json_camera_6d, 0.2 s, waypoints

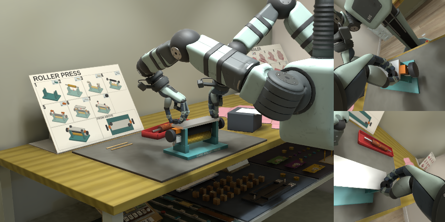R 166 9 1615, 1 98 21, -13 -21 97, 17, tips 12 24 105, 19 54 105, 5 55 106, -9 36 47. L 30 29 1543, 2 98 21, -98 -2 20, 18, tips 13 -24 105, 20 -53 105, 5 -56 106, -8 -36 47. Base. Camera 493, -2 -98 -22
{"right": {"position": [0.166, 0.009, 1.615], "rotation": [-0.991, 0.042, -0.127, -0.133, -0.211, 0.969], "gripper": 0.017, "thumb": [0.012, 0.024, 0.105], "index": [0.019, 0.054, 0.105], "middle": [0.005, 0.055, 0.106], "ring": [-0.009, 0.036, 0.047]}, "left": {"position": [0.030, 0.029, 1.543], "rotation": [-0.201, 0.213, -0.956, -0.979, -0.024, 0.200], "gripper": 0.018, "thumb": [0.013, -0.024, 0.105], "index": [0.020, -0.053, 0.105], "middle": [0.005, -0.056, 0.106], "ring": [-0.008, -0.036, 0.047]}, "base": [0.000, 0.000, 0.000]}

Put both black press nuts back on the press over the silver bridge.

{"right": {"position": [0.167, 0.008, 1.615], "rotation": [-0.991, 0.042, -0.129, -0.135, -0.210, 0.968], "gripper": 0.002, "thumb": [0.013, 0.036, 0.101], "index": [0.019, 0.048, 0.103], "middle": [0.005, 0.049, 0.103], "ring": [-0.009, 0.036, 0.047]}, "left": {"position": [0.031, 0.029, 1.543], "rotation": [-0.200, 0.213, -0.956, -0.980, -0.024, 0.199], "gripper": 0.003, "thumb": [0.013, -0.030, 0.103], "index": [0.019, -0.051, 0.105], "middle": [0.005, -0.051, 0.104], "ring": [-0.008, -0.036, 0.048]}, "base": [0.000, 0.000, 0.000]}
